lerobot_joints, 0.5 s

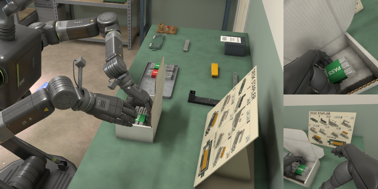R joints 100 64 -67 97 99 -61 47, 565 -235 229, 0 64 -77, 100 0 0, 96, tips 15 -12 123, 21 106 124, 4 106 125, -13 107 122, -28 104 102. L joints 110 17 -104 92 62 -66 86, 587 -7 41, 0 -10 -99, -100 0 0, 61, tips 15 -8 125, 21 -84 126, 4 -85 125, -13 -85 122, -27 -83 109. Torso joints 172. Base. Camera 819 -1027 845, -18 81 -56, 98 22 1
{"right_j1.pos": 99.8, "right_j2.pos": 64.5, "right_j3.pos": -66.6, "right_j4.pos": 97.1, "right_j5.pos": 99.5, "right_j6.pos": -60.9, "right_j7.pos": 46.5, "right_grip.pos": 100, "right_thumb_x.pos": 15.0, "right_thumb_y.pos": -12.1, "right_thumb_z.pos": 123.1, "right_index_x.pos": 21.1, "right_index_y.pos": 105.7, "right_index_z.pos": 124.2, "right_middle_x.pos": 4.0, "right_middle_y.pos": 106.4, "right_middle_z.pos": 125.3, "right_ring_x.pos": -12.5, "right_ring_y.pos": 106.7, "right_ring_z.pos": 121.6, "right_little_x.pos": -28.1, "right_little_y.pos": 104.4, "right_little_z.pos": 102.2, "left_j1.pos": 109.7, "left_j2.pos": 17.2, "left_j3.pos": -104.2, "left_j4.pos": 91.6, "left_j5.pos": 61.9, "left_j6.pos": -65.9, "left_j7.pos": 86.3, "left_grip.pos": 64, "left_thumb_x.pos": 15.0, "left_thumb_y.pos": -8.2, "left_thumb_z.pos": 124.6, "left_index_x.pos": 21.2, "left_index_y.pos": -84.5, "left_index_z.pos": 125.6, "left_middle_x.pos": 4.0, "left_middle_y.pos": -84.6, "left_middle_z.pos": 125.5, "left_ring_x.pos": -12.6, "left_ring_y.pos": -85.2, "left_ring_z.pos": 121.7, "left_little_x.pos": -27.0, "left_little_y.pos": -82.9, "left_little_z.pos": 108.9, "t1.pos": 172.1, "forward.pos": 0.0, "left.pos": 0.0, "turn_left.pos": 0.0}

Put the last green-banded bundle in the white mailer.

{"right_j1.pos": 99.8, "right_j2.pos": 64.5, "right_j3.pos": -66.6, "right_j4.pos": 97.2, "right_j5.pos": 99.5, "right_j6.pos": -60.9, "right_j7.pos": 46.5, "right_grip.pos": 100, "right_thumb_x.pos": 14.9, "right_thumb_y.pos": -12.0, "right_thumb_z.pos": 123.1, "right_index_x.pos": 21.1, "right_index_y.pos": 105.6, "right_index_z.pos": 124.3, "right_middle_x.pos": 3.9, "right_middle_y.pos": 106.3, "right_middle_z.pos": 125.3, "right_ring_x.pos": -12.6, "right_ring_y.pos": 106.7, "right_ring_z.pos": 121.6, "right_little_x.pos": -28.2, "right_little_y.pos": 104.3, "right_little_z.pos": 102.2, "left_j1.pos": 113.6, "left_j2.pos": 17.6, "left_j3.pos": -101.9, "left_j4.pos": 91.8, "left_j5.pos": 66.2, "left_j6.pos": -69.2, "left_j7.pos": 85.0, "left_grip.pos": 56, "left_thumb_x.pos": 14.9, "left_thumb_y.pos": -16.0, "left_thumb_z.pos": 124.6, "left_index_x.pos": 21.2, "left_index_y.pos": -81.2, "left_index_z.pos": 125.6, "left_middle_x.pos": 4.0, "left_middle_y.pos": -82.3, "left_middle_z.pos": 125.5, "left_ring_x.pos": -12.6, "left_ring_y.pos": -85.2, "left_ring_z.pos": 121.7, "left_little_x.pos": -27.0, "left_little_y.pos": -86.5, "left_little_z.pos": 108.9, "t1.pos": 172.2, "forward.pos": 0.0, "left.pos": -0.1, "turn_left.pos": 0.0}
